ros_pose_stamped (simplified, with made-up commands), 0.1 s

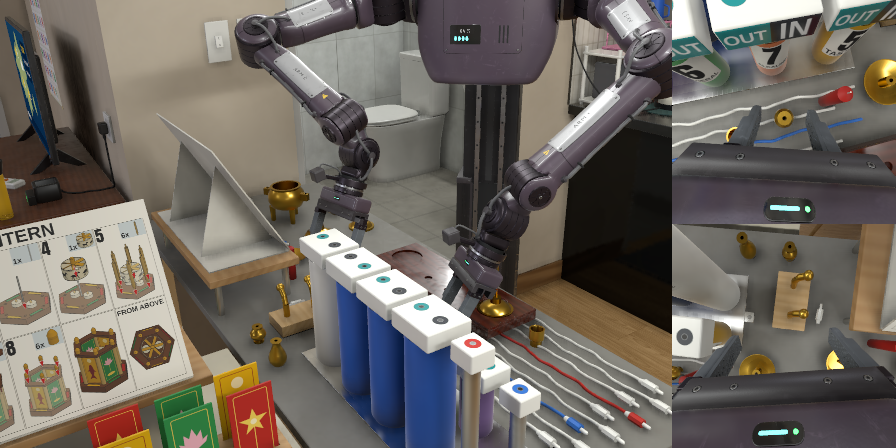R 413 -257 152, 37 -21 -91, -50 -87 0, 110. L 496 8 83, 26 -41 -87, -84 -53 0, 56. Base. Camera 1552 199 733, -86 -33 -39, -34 94 -5
right_pose: {position: {x: 0.4127, y: -0.2572, z: 0.1516}, orientation: {x: 0.943, y: -0.252, z: 0.210, w: 0.057}}
right_gripper: {position: 0.1100}
left_pose: {position: {x: 0.4962, y: 0.0083, z: 0.0827}, orientation: {x: 0.848, y: -0.467, z: 0.221, w: 0.122}}
left_gripper: {position: 0.0556}
base: {forward: 0.0000, left: 0.0000, turn_left: 0.000}

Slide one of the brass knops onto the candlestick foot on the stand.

right_pose: {position: {x: 0.4126, y: -0.2573, z: 0.1514}, orientation: {x: 0.943, y: -0.252, z: 0.210, w: 0.057}}
left_pose: {position: {x: 0.4962, y: 0.0070, z: 0.0660}, orientation: {x: 0.837, y: -0.482, z: 0.222, w: 0.131}}
base: {forward: -0.0002, left: 0.0001, turn_left: 0.000}
